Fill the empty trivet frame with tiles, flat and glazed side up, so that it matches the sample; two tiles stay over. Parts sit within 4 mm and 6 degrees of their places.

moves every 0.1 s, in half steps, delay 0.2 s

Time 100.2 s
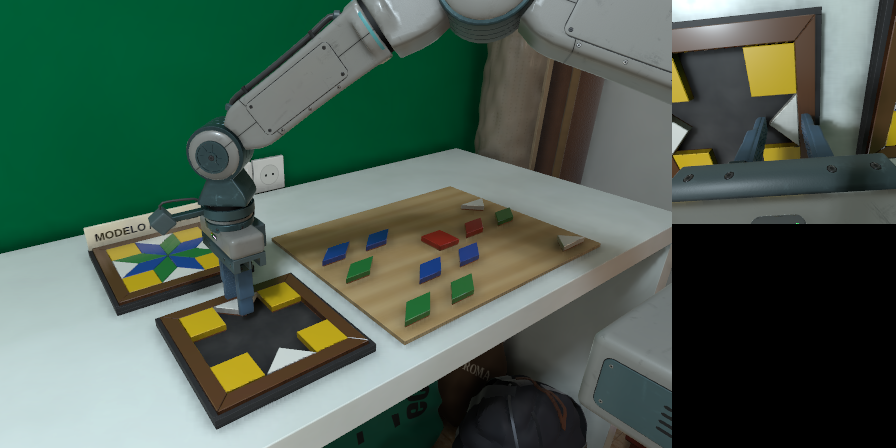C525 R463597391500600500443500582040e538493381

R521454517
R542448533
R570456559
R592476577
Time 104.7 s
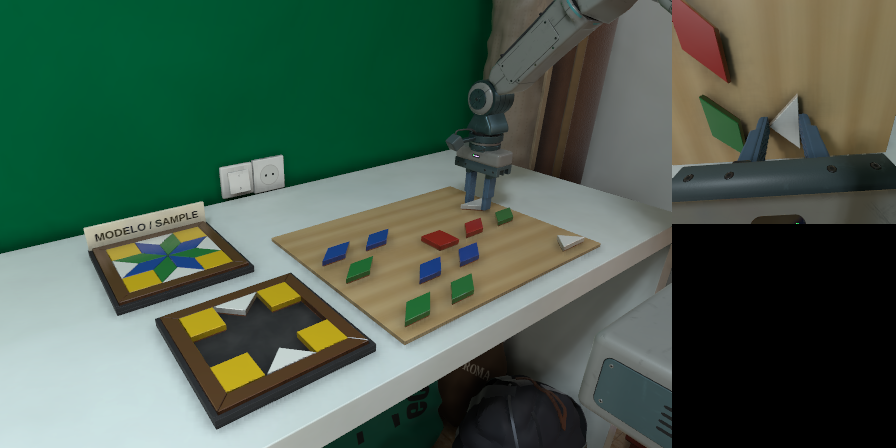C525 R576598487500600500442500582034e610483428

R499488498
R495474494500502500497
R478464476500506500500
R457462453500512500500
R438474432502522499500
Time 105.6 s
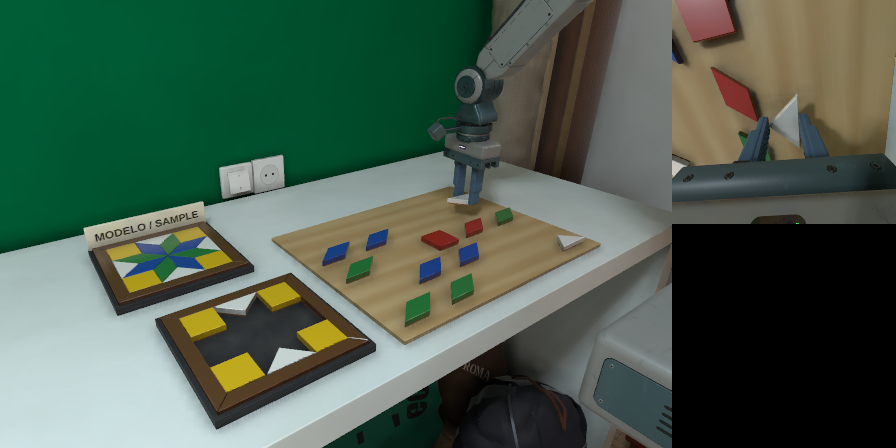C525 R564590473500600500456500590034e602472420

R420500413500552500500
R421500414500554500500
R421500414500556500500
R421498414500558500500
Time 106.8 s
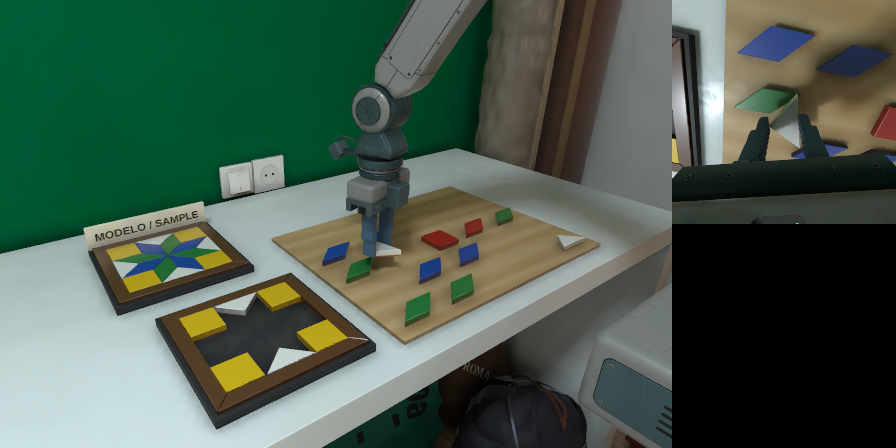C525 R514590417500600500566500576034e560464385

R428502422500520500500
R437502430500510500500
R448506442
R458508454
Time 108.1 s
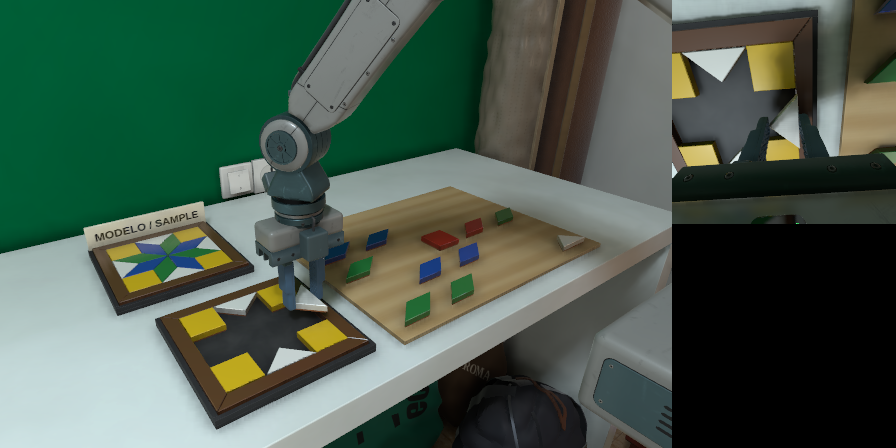C525 R487593387500600500582500558034e544471365

R497506500
R497510500
R500510500
R500508500
R500508500
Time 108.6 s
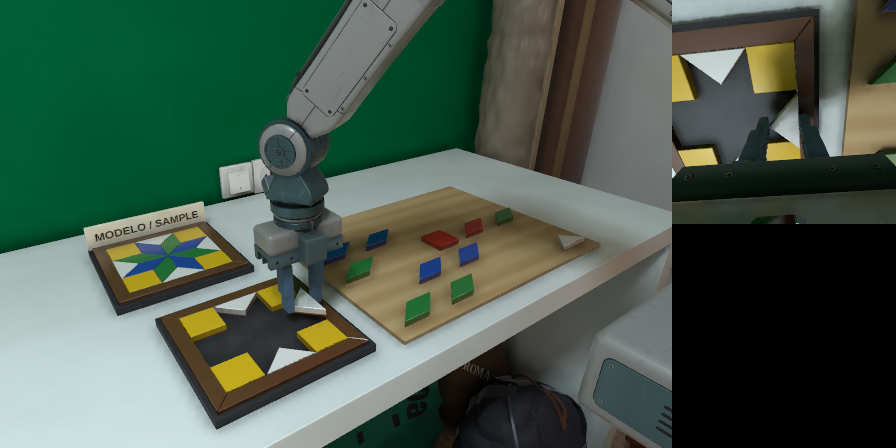C525 R487595387500600500582500557034e543473365

R500508500
R503508500
hold
R500502500
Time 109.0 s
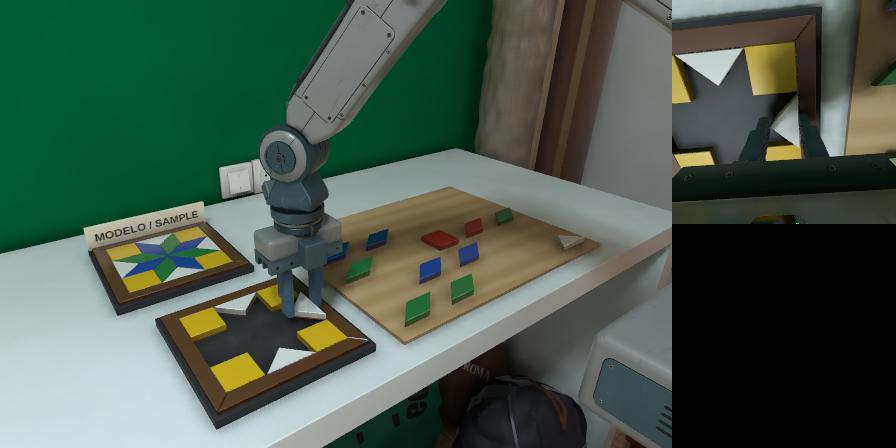C525 R487597387500600500582500557034e542473365

hold
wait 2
R500500500500500500506
hold
hold
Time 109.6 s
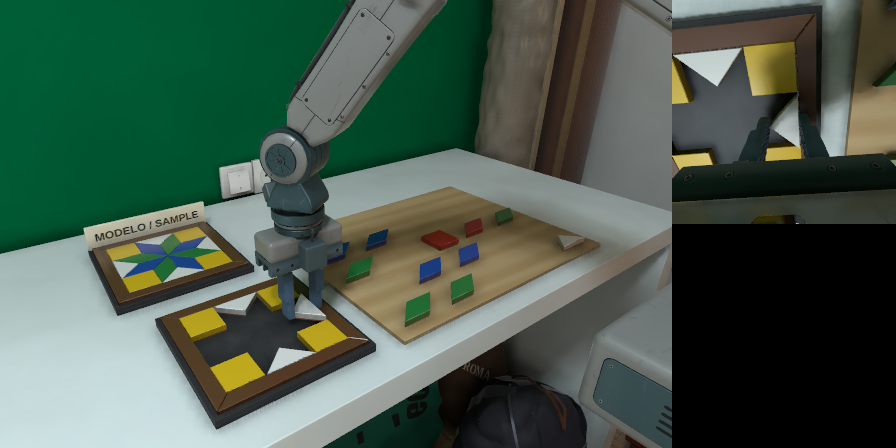C525 R487597387500600500582500557034e542474365

hold
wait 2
R501486502
R505472503
R524454511500494500500
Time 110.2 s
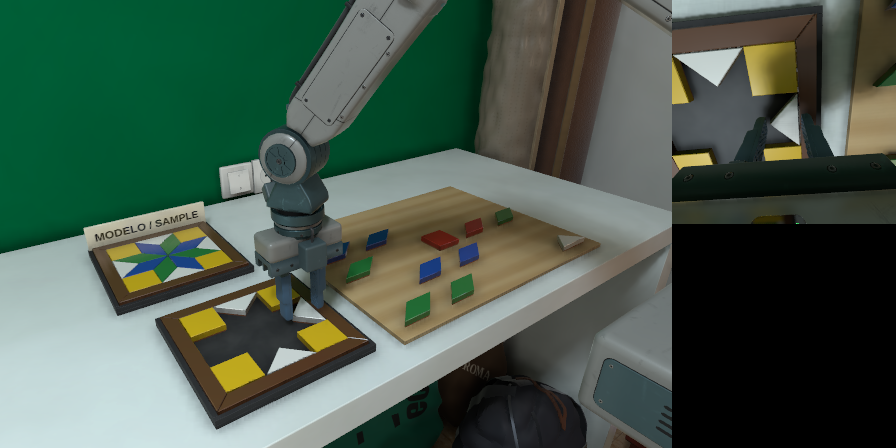C525 R487597387500600500582500557040e543473365

R547446521500488500500
R581456538500476500500
R607476550500462500500
R620490558500454500500
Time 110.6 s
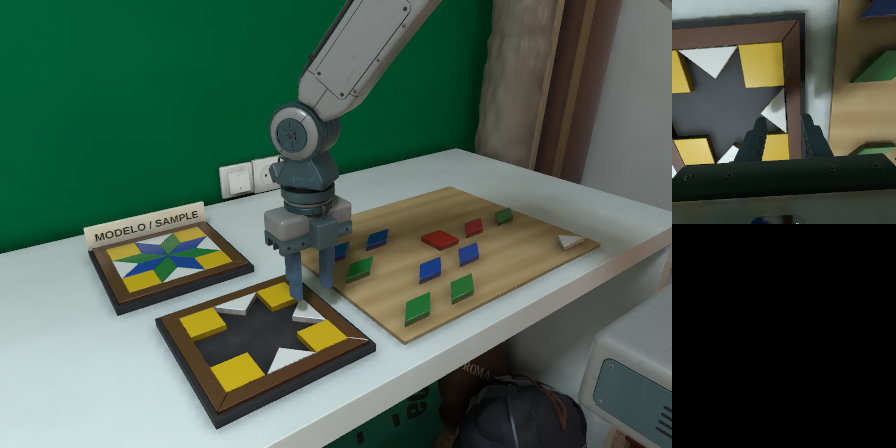C525 R494588390500600500578500562040e551463368

R623496558499448498505
R623500558499442498500
R623500558499438498500
R623500558499436498500
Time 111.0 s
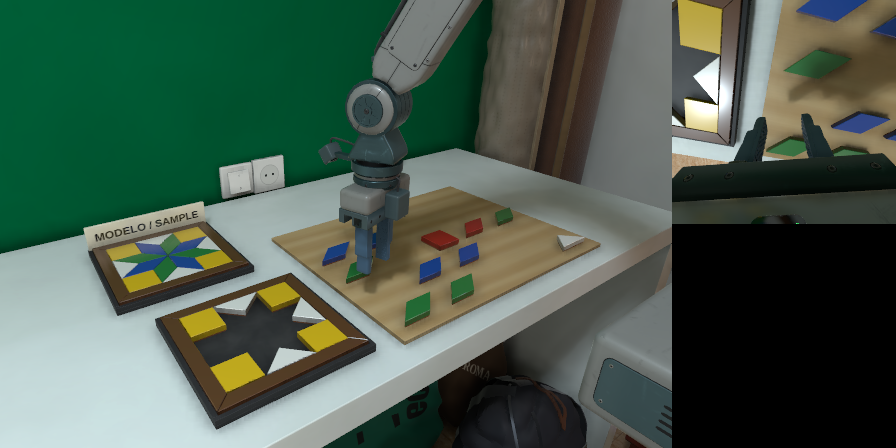C525 R519586402500600500552500586045e567455379

R622500556500434500500
R622500556500434500500
R625500557499436498500
R623500558499440498500
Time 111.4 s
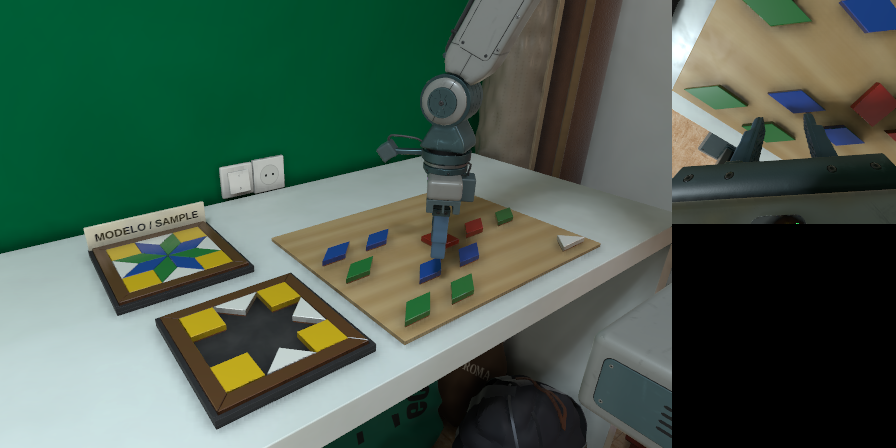C525 R546586415500600500506500600045e584451391

R623500558500442500500
R622500556500448500500
R619500556500456500500
R610502551499468498500
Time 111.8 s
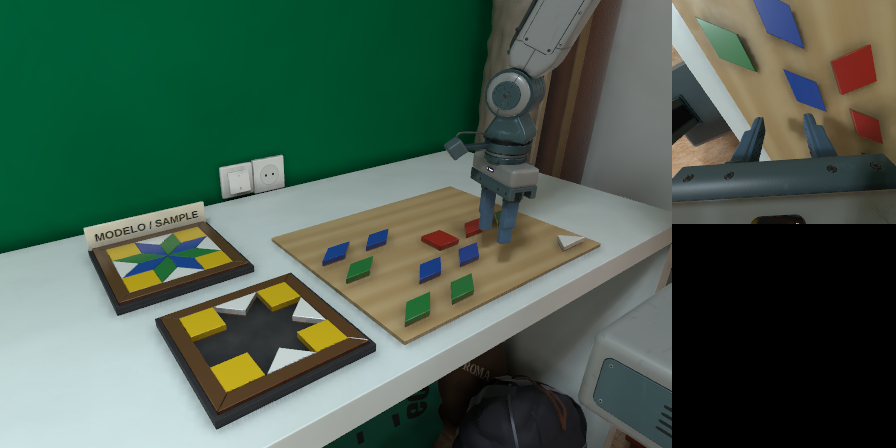C525 R572586428500600500462500593045e604450399

R600502545499478498500
R585504539500488500500
R573506534
R557510526
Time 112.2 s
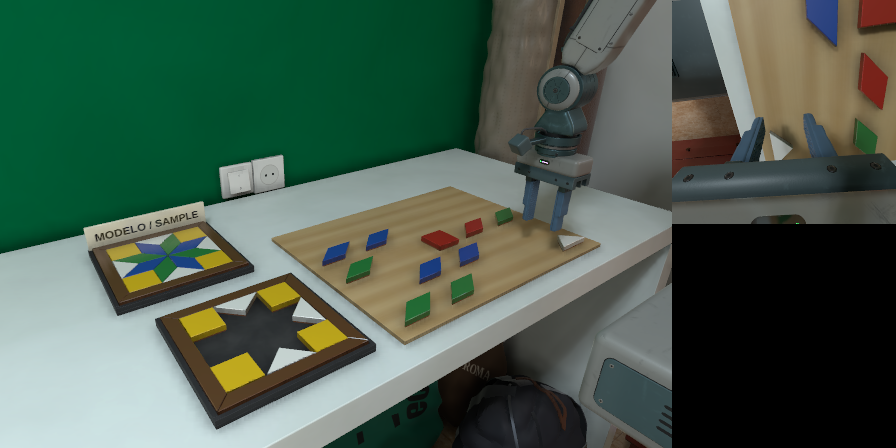C525 R594586438500600499443500582045e621451403

R542514520
R526514513
R512512506
R504506502
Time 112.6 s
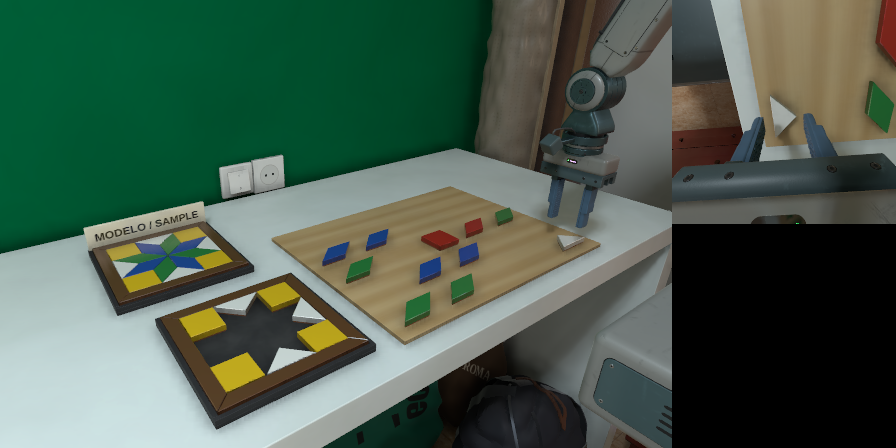C525 R605588443500600500443500582045e626453405

hold
hold
R500508500
R500518500
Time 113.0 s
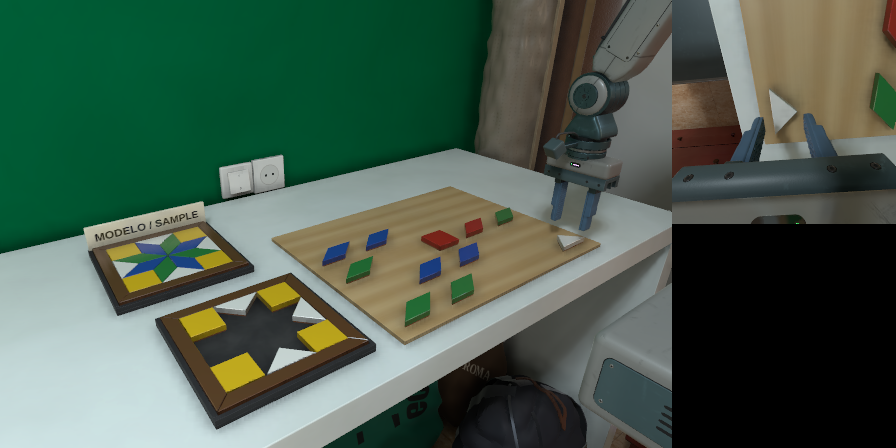C525 R607590444500600500443500582045e627454406

R498528501
R498530501
R498528501
R500522500500500500497
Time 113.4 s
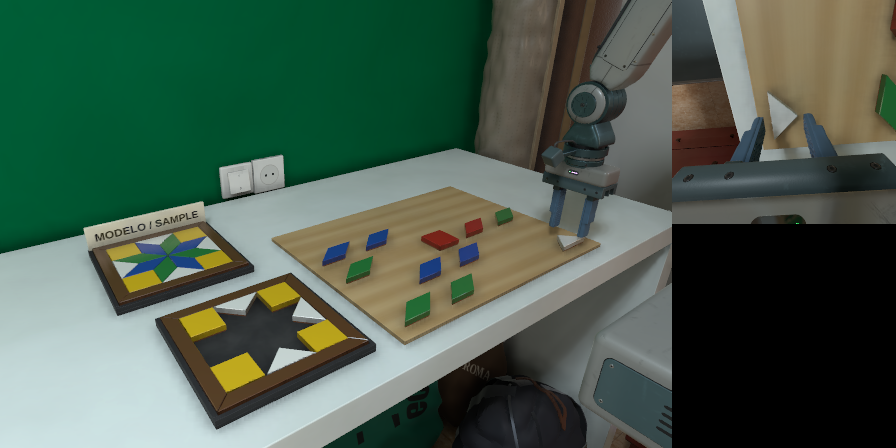C525 R606595444500600500443500582045e626457410

R500514500
R500508500502500499497
hold
R500500500500500500497
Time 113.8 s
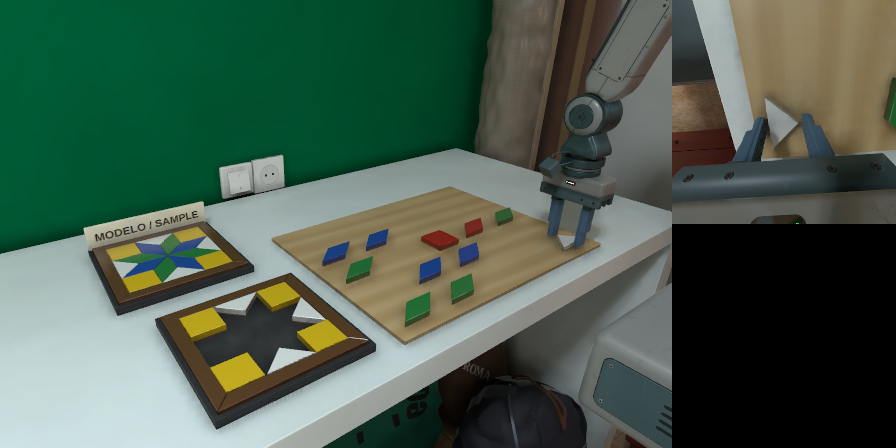C525 R606598444500600500443500582039e625459412

hold
R500500500500500500497
hold
R500500500500500500497
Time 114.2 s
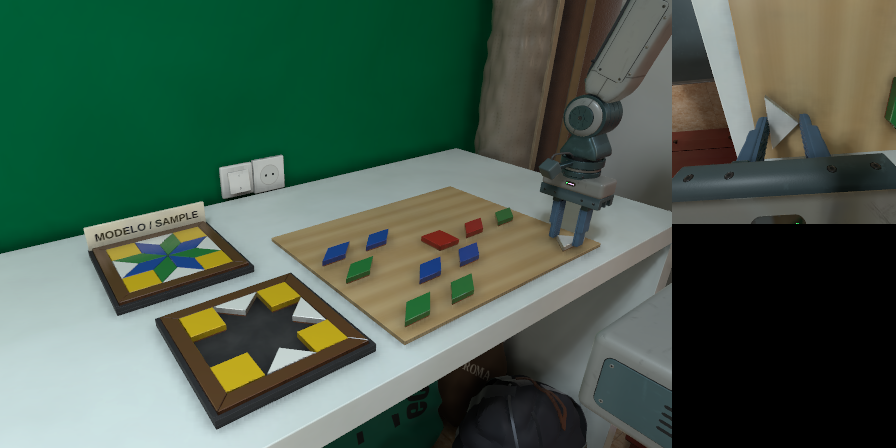C525 R606598444500600500443500582034e624460412

R500498500
R499488498
R493474495500500500497
R469464484500504500500
R438464470500510500500
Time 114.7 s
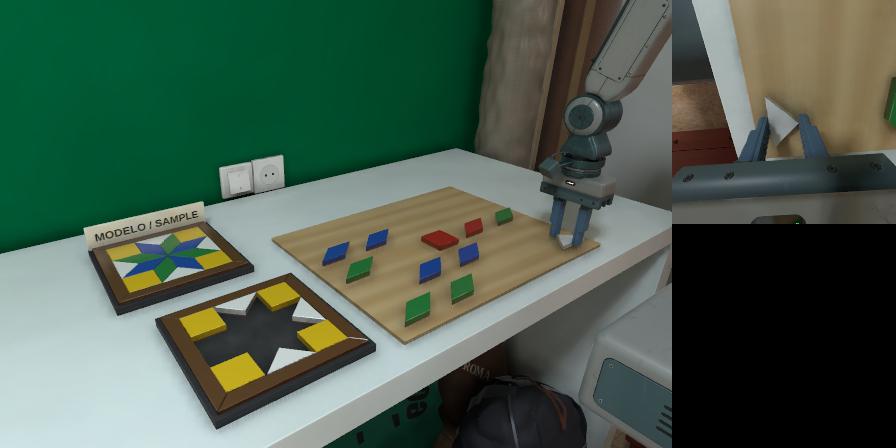C525 R606597444500600500443500582034e624458410

R411474456500518500500
R399488447500526500500
R392496445500532500500
R392500445500536500500
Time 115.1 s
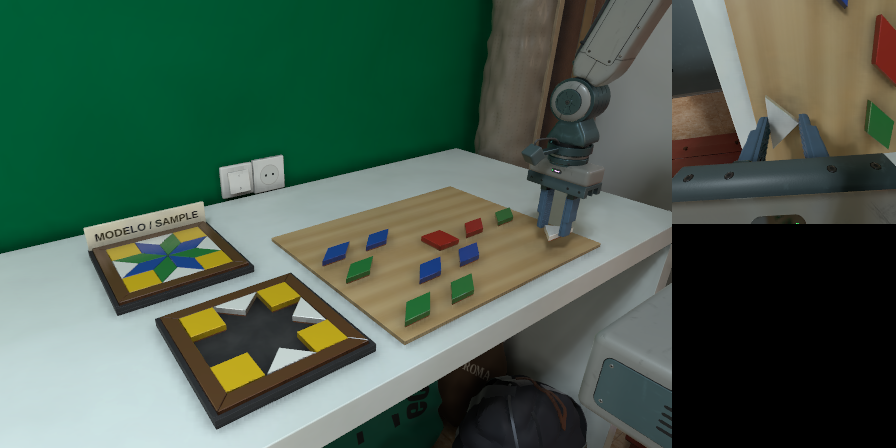C525 R592590437500600500451500587034e612452404

R392500445500538500500
R392500445498540501500
R392500445500544500500
R394500444500546500500
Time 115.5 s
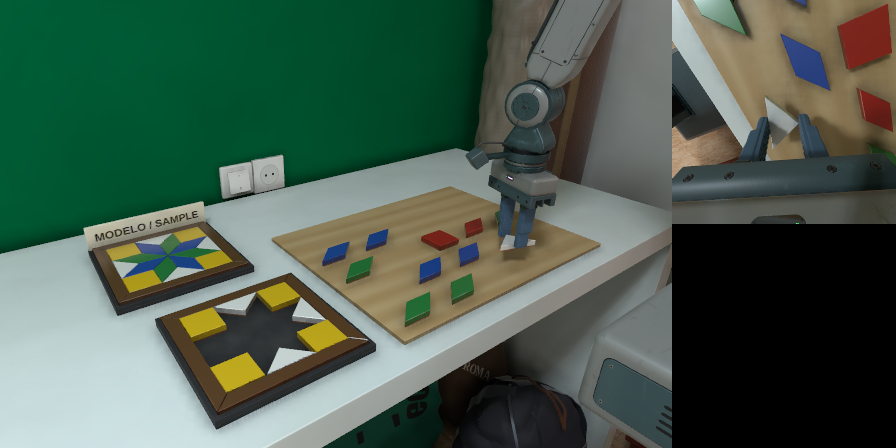C525 R569590425500600500476500597034e593452398

R391500444500546500500
R392500445500546500500
R392500445500546500500
R392500445501548502500
